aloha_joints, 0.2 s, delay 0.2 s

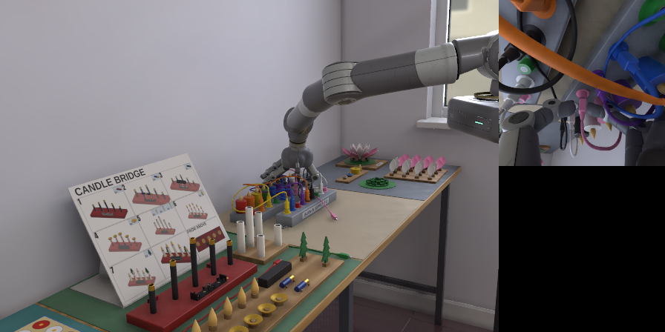R joints 15 97 -68 73 -80 -52 120, 459 -603 58, -4 -40 -92, 97 -22 6, 15, tips 0 -22 158, 30 124 157, 0 17 158, -30 125 157. Torso joints 916. Base. Camera 798 1182 570, -9 -97 -23, -99 10 -4
[0.257, 1.689, -1.193, 1.267, -1.395, -0.900, 2.101, 0.10, 0.000, -0.022, 0.158, 0.030, 0.124, 0.157, 0.000, 0.017, 0.158, -0.030, 0.125, 0.157, 0.916, 0.000, 0.000, 0.000]

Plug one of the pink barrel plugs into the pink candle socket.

[0.263, 1.689, -1.202, 1.247, -1.416, -0.913, 2.138, 0.16, 0.000, -0.020, 0.159, 0.030, 0.124, 0.157, 0.000, 0.027, 0.163, -0.030, 0.124, 0.157, 0.916, 0.000, 0.000, 0.000]
